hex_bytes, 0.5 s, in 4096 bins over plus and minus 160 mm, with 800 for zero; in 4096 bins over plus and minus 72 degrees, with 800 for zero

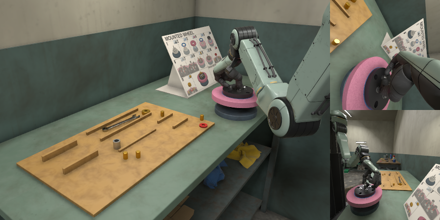R 267 390 1091, 43 87 23, -61 9 79, 4, tips 22 39 129, 24 73 131, 9 53 85, -14 50 75. Base. Camera 493, 0 41 91, 100 0 0

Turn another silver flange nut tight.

800800800800800800FF380B8108008147947FF7F48018438007F3839800800800
